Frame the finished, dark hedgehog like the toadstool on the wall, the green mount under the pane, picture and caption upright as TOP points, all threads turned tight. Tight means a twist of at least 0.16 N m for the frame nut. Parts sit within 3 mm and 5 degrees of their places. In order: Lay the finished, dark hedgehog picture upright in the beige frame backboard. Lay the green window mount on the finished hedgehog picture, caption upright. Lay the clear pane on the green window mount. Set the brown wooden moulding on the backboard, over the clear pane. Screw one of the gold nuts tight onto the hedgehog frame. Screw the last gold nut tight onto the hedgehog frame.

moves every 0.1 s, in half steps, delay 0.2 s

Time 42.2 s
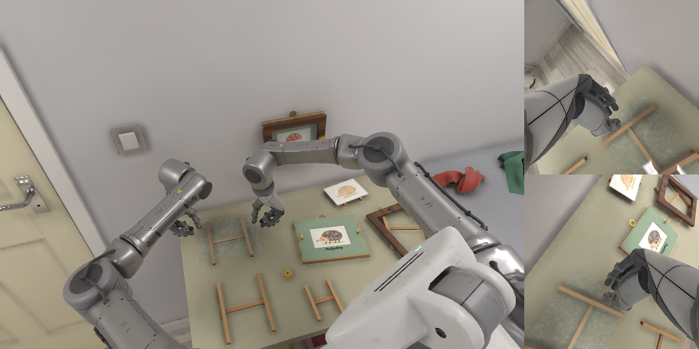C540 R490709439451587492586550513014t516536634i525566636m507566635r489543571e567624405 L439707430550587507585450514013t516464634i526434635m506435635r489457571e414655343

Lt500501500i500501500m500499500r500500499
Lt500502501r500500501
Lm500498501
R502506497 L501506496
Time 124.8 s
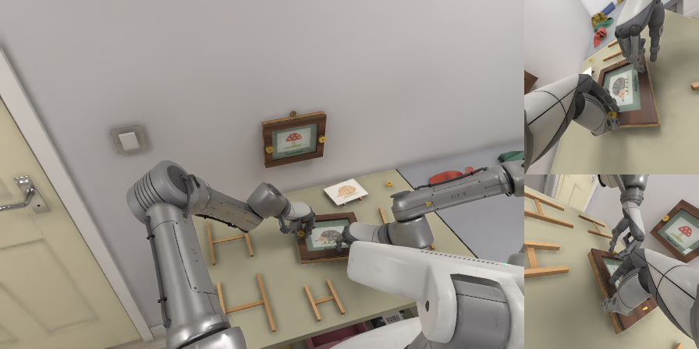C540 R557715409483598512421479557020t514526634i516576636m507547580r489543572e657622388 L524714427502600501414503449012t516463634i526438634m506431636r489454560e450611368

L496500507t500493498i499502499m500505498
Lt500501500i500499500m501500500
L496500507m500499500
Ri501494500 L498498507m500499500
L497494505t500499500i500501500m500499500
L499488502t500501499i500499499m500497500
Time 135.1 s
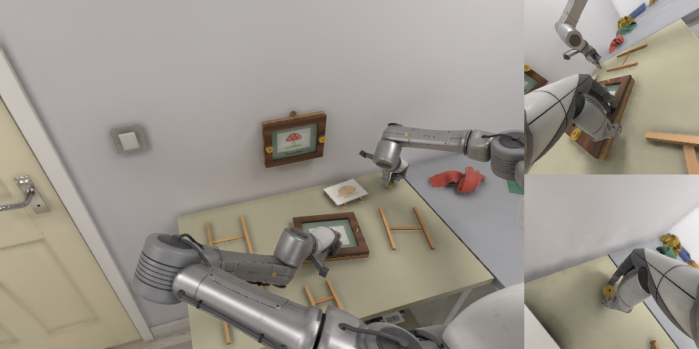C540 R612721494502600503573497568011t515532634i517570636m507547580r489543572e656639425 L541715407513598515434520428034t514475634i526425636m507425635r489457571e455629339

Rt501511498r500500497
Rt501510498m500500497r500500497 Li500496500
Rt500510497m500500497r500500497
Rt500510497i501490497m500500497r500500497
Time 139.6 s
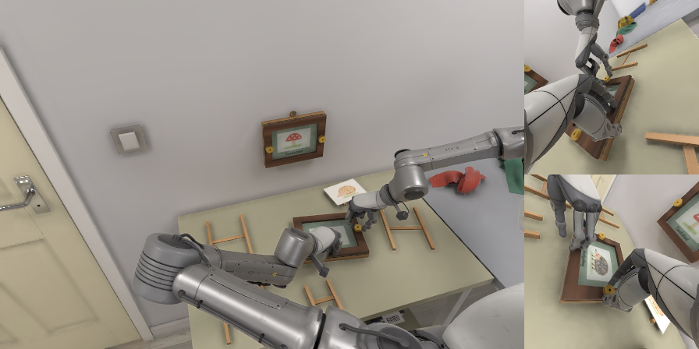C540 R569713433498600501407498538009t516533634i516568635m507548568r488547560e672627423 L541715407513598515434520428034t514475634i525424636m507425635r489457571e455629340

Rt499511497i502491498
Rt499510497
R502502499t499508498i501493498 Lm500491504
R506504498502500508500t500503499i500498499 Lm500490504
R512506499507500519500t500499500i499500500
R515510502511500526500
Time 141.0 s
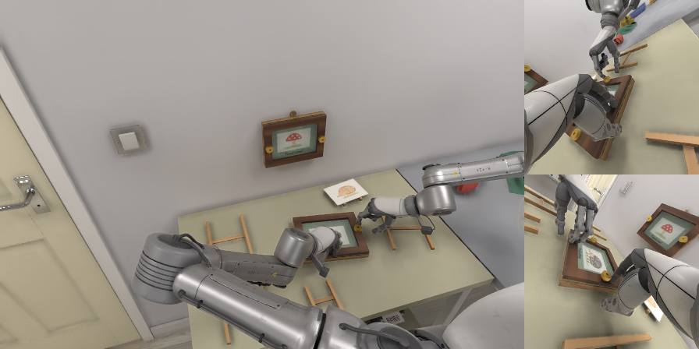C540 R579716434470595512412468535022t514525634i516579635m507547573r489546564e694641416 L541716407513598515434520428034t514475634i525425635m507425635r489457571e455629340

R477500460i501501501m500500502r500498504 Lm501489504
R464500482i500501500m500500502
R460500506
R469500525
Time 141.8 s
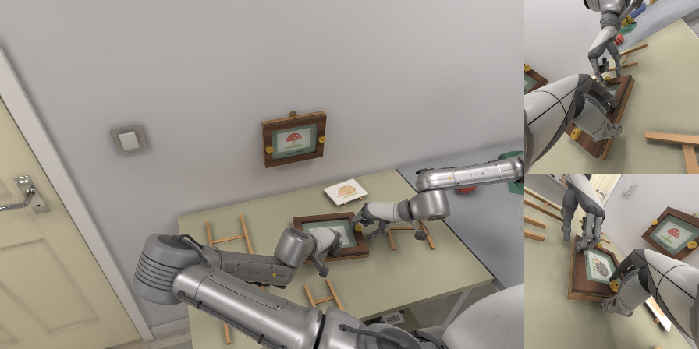C540 R572716431470595512412468535024t514524634i517581636m507547580r489543571e691646417 L541716407513598515434520428035t514475634i526424635m507424635r489457571e455629340

R538500504 Li500505499
R535500483i500497500
R524500467i500497500
R500500459i501497500
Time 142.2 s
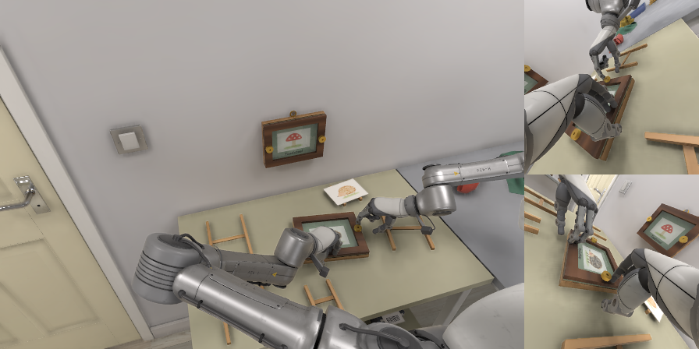C540 R579716434470595512412468535025t514524634i515581636m507547580r489543571e694641416 L541716407513598515434520428033t514475634i526425635m507425635r489457571e455629340

R477500460i501497500 Li499502500
R463500479i501500500 Lm501488505
R460500504
R467500523i500504500 Li500501500
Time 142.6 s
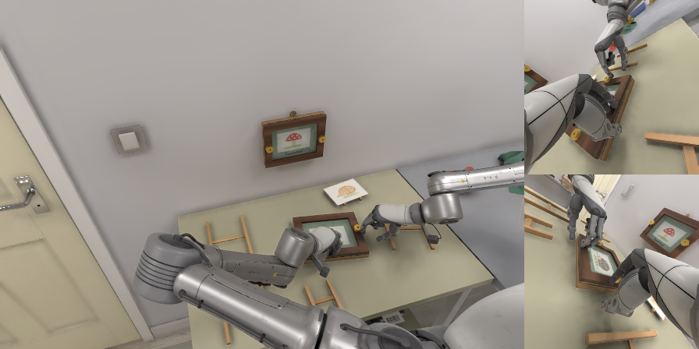C540 R578716426470595512412468536022t514523634i516576635m507547580r489543571e698646414 L542715407513598515434520428033t514475634i526426635m506425635r489457571e455629340

R480500534i499506501
R502500539i498507501
R520500536i498503500
R533500522
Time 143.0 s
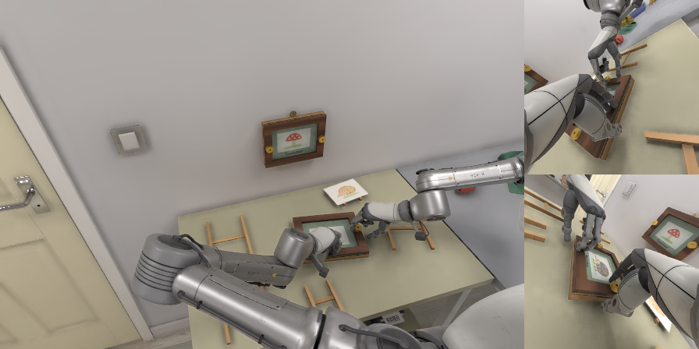C540 R572716431470595512412468535024t514524634i517580636m507547580r489543571e691646417 L541716407513598515434520428034t514475634i526425635m507424635r489457571e455629340

R539498506i500498499 Li499501500
R533498485i500497499
R524500467i500497500
R502500460i501497500 Li500500501
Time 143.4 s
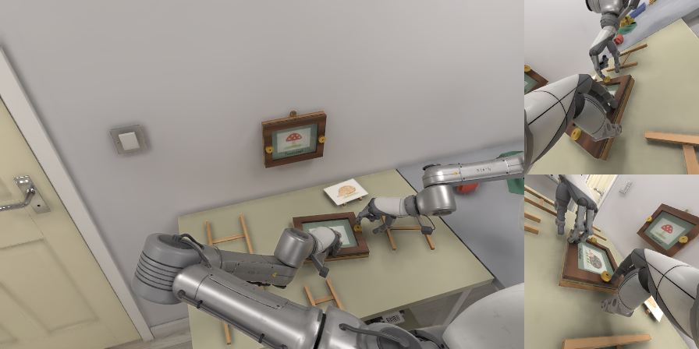C540 R579716434470595512412468535024t514524634i516581635m507547580r489543571e694642416 L541716407513598515434520428034t514475634i526426635m507424635r489457571e455629340

R479502460
R463502479 Li500499501
R459500502 Li500499500
R469500523i500504501 Li500499500
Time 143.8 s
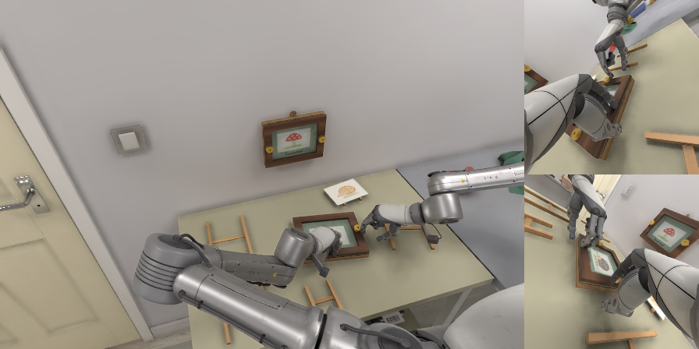C540 R578716426470595512412468536022t514523634i516576635m507547580r489543571e698647414 L541715407513598515434520428034t514475634i525426636m507424636r489457571e455629339

R480500534i499506501 Li500499500
R500500539i499506501 Li500499500m501490504
R518500537i498503500 Li500499500
R533500522i499499500
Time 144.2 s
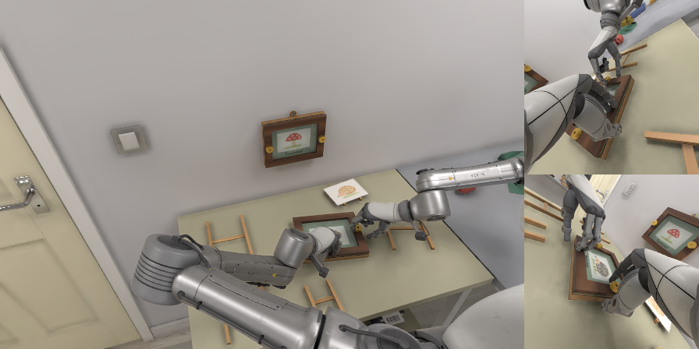C540 R572716431470595512412468535024t514524634i517580636m507547580r489543571e691647417 L541715407513598516434520428035t514475634i525425636m507423636r489457571e455629339

R539498506i499498500
R536498486i500497500 Li500498500m501490504
R525500469i500496500
R502500460
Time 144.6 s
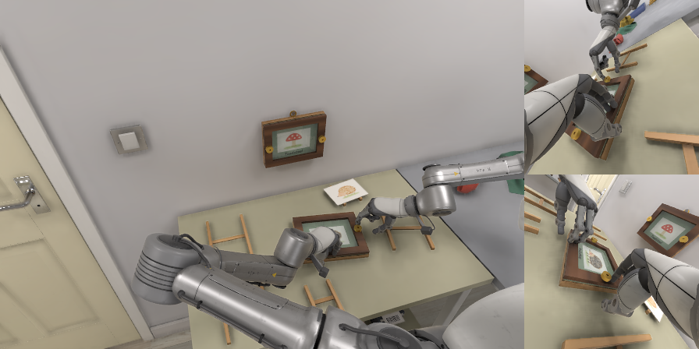C540 R579716434470595512412468535025t514523634i515581636m507547580r489543571e694642416 L541716407513598515434520428034t514475634i525425635m507424635r489457571e455629339

R481502459i501497500
R463502477i501500500 Lm501490505
R459500502 Li500497501
R466500521i500505500
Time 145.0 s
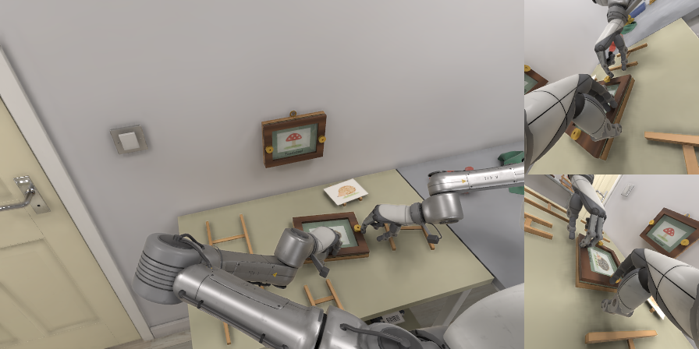C540 R578716427470595512412468536022t514523634i516576636m507547580r489543571e698647414 L541716407513598515434520428034t514475634i525425635m507424635r489457571e455629340

R478500533i499507501 Lm501491505
R487498537i499507501
R492500531i499503500
R494500516i499500500 Lm500492505
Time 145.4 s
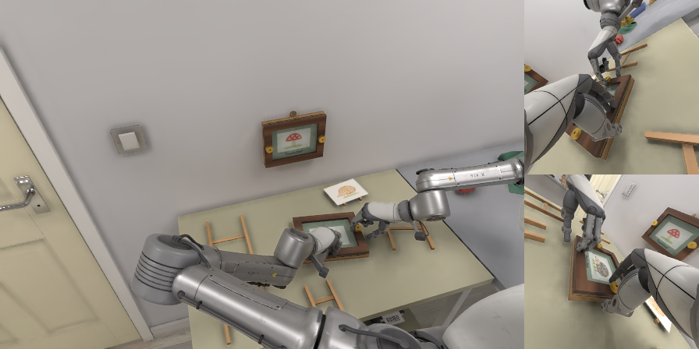C540 R571716431470595512412468535024t514524634i517579636m507547580r489543571e691647417 L541716407513598516434520428035t514475634i525424635m507423635r489457571e455629340

R499500504i500498500 Li501499501
hold
hold
hold
Lm500491504
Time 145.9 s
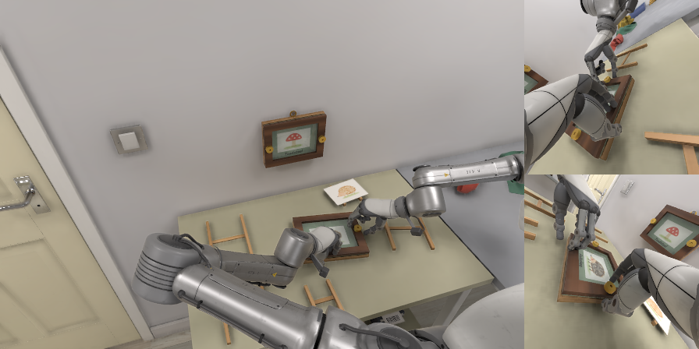C540 R570716434470595512412468535023t514523634i517578636m507547580r489543571e689646418 L541715407513598516434520428034t514475634i526424636m507424636r489457571e455629340

R500502500
hold
Li500500499
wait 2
L499522498
R508500500 Li500501500m501491504
R522500505
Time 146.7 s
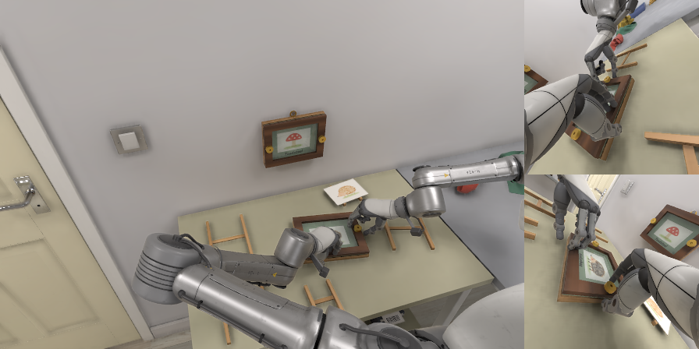C540 R570716434470595512412468535023t514523634i517578636m507547580r489543571e689646418 L541716407513598516433520428035t514475634i526423635m507424635r489457571e455629340

R533500506
R538500504
R538500494
R531500475500500500500i500496499 Lm500492505
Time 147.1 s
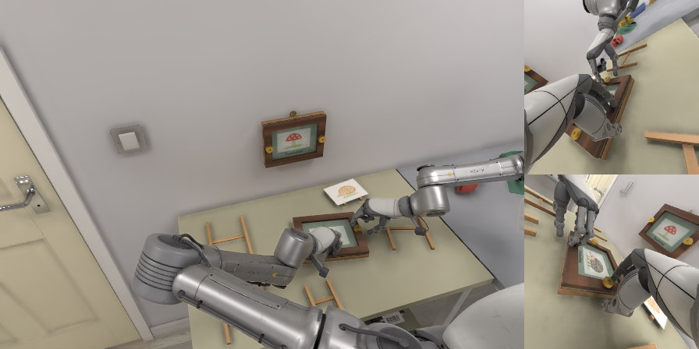C540 R574716435470595512412468535024t514523634i516580636m507547580r489543571e692644417 L541716407513598515433520428035t514475634i526423635m507424635r489457571e455629340

R515500461i500497499 Li499502501
R491500457
R469500469i501499500
R461500494i500500501
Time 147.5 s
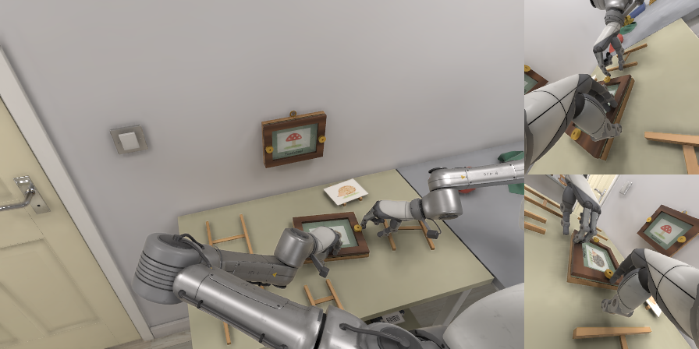C540 R581716431470595512413467536023t514523634i515578635m507547580r489543571e699645413 L541716407513598515433520428034t514475634i526424635m507424635r489457571e455629339

R462500514i500503501 Lm501492504
R473500530i499506501e467484517 Li500502499
R491500537i499507501
R510500539i498505500
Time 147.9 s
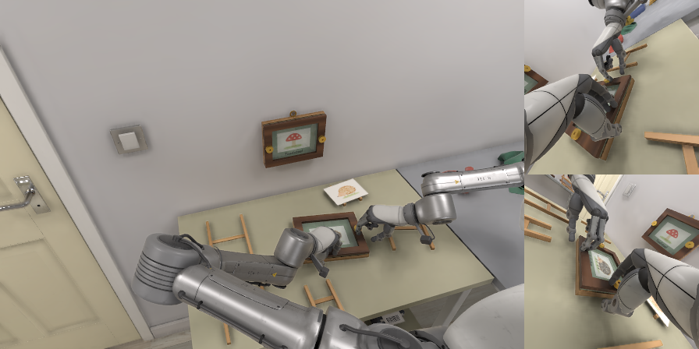C540 R574716427470595512412468535020t514523634i517573635m507547580r489543571e693649416 L541715407513598515434520428035t514475634i525424636m507424636r489457571e455629339

R528500528
R538500513i499499499
R538500494i500497500
R528500474i500497500
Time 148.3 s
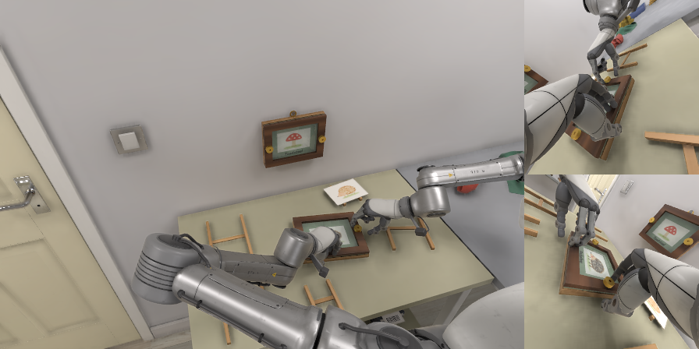C540 R575716434470595512412468535025t514524634i516582636m507547580r489543571e692644417 L541715407513598516433520428034t514475634i526425635m507424635r489457571e455629340

R511500462i500497500 Li500499500
R489500457i501497500 Lm500492504
R469500467
R459500494
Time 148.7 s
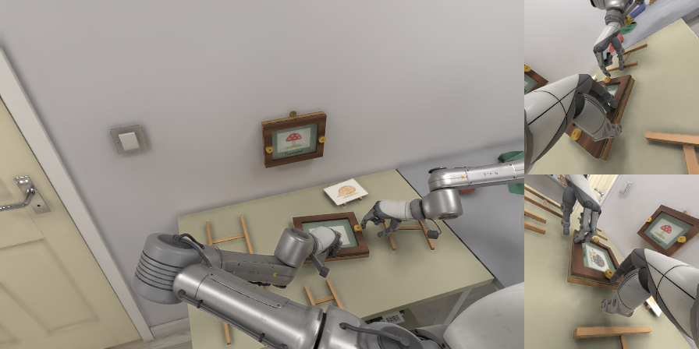C540 R581716431470595513413467536023t514523634i515578635m507547580r489543571e699645413 L541715407513598516434520428033t514475634i525426635m507424635r489457571e455629340

R463500516i500503500
R475500531
R494500539i499506500
R512500538i498504500 Lm501494504
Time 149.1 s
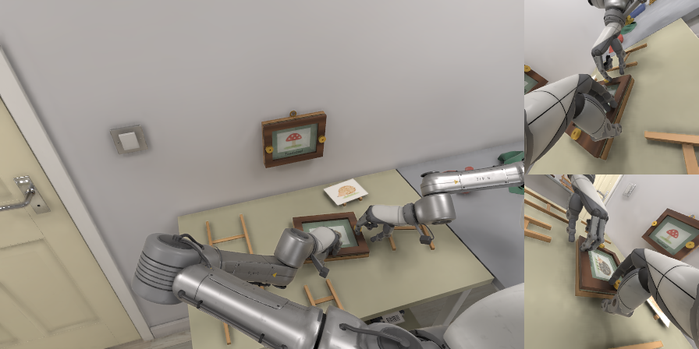C540 R574716427470595512412468535021t514523634i517574635m507547580r489543571e693649416 L541716407513598516434520428034t514475634i525424635m507423635r489457571e455629340

R530500527
R538500511
R537500492i500497500
R530500472i500497500 Li500499501m500493504
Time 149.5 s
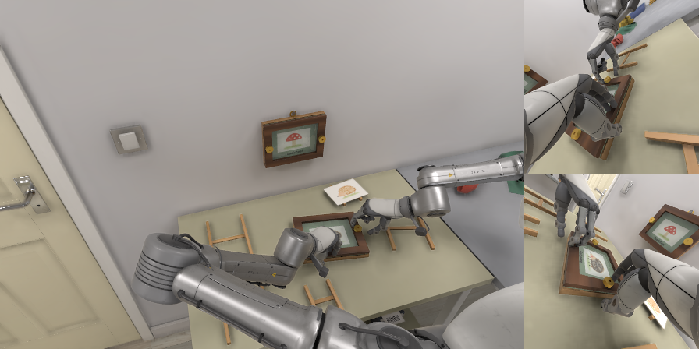C540 R575716434470595512412468535025t514524634i515582635m507547580r489543571e692644417 L541716407513598515433520428034t514475634i526425635m507424635r489457571e455629340

R510500460i501497500
R485500458i501497500
R466500472
R460500498i500500501
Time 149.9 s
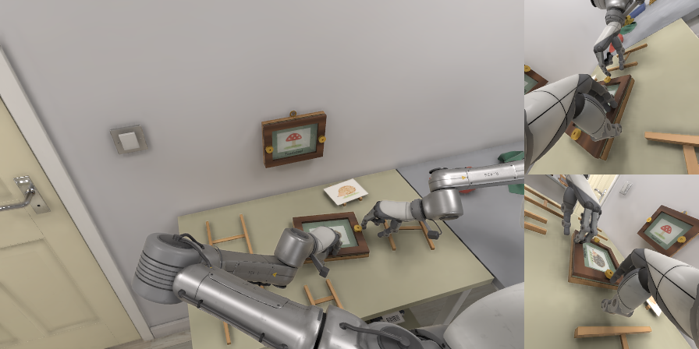C540 R581716430470595512412467536023t514523634i515578635m507547580r489543571e699645413 L541715407513598515434520428034t514475634i525425635m507424635r489457571e455629340

R466500519i500503501
R478500533
R496500538i499506500 Lm500494503
R514500536i498504500
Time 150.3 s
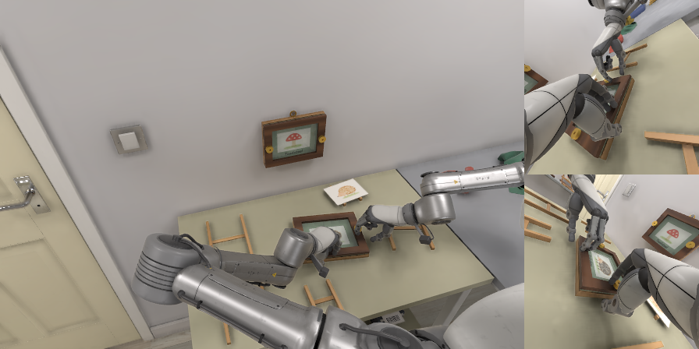C540 R574716427470595512412468535021t514523634i517574635m507547580r489543571e693649416 L541715407513598515434520428034t514475634i525425636m507423635r489457571e455629340

R529500525 Lm500495503
R538498511i499498499 Li501499500
R537500492i500496499
R527500470i501496499
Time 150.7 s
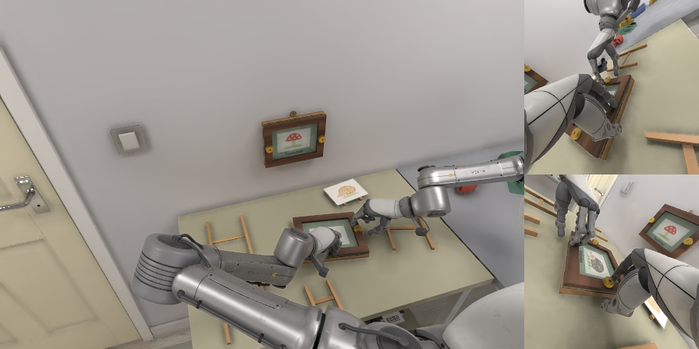C540 R575716434470595512412468535025t514524634i515583636m507547580r489543571e693644416 L541715407513598515433520428034t514475634i525425636m507424635r489457571e454629339

R508500461
R485500458
R466500474i501500501
R461500500
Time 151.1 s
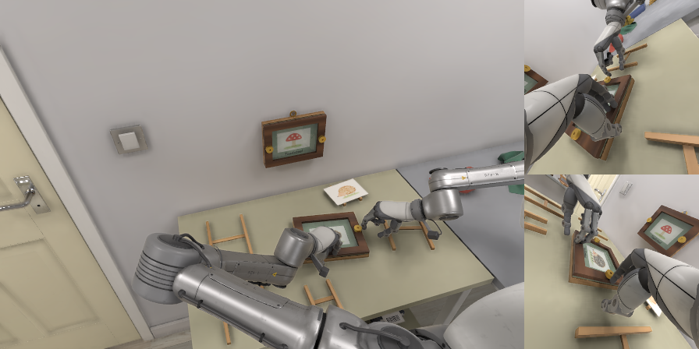C540 R581716430470595512412467536023t514523634i516577635m507547580r489543571e699646413 L541716407513598515434520428034t514475634i526425635m507424635r489457571e455629339

R460498515499500496500i500502501
R467494515495500489500i499505501
R476486512493500483500i498505500 Lm500495504
R486476510492500479500i499502500
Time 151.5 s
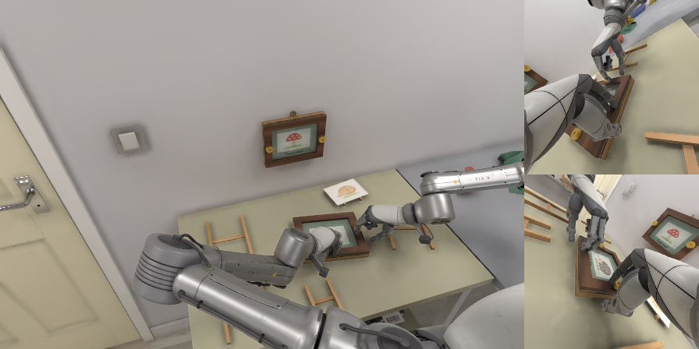C540 R573716427471595512412469535021t514523634i517575635m507547580r489543571e692649416 L541716407513598515434520428035t514475634i526424635m507423635r489457571e455629340

R492472510490502478500i500499500 Lm500495504
R496476516490502478500i500499500
R496484518492500479500
R496488518494500485500
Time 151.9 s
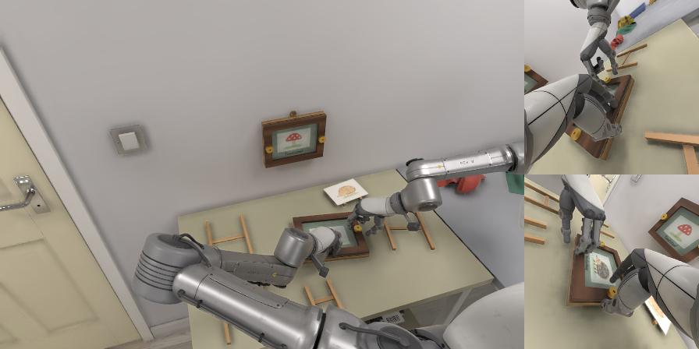C540 R570712430485599506409484537023t514524634i516579636m507547580r489543571e682637421 L541716407513598515433520428034t514475634i526424635m507424635r489457571e455629340

R497492513496500491500
Lm500496504
hold
Li500498501
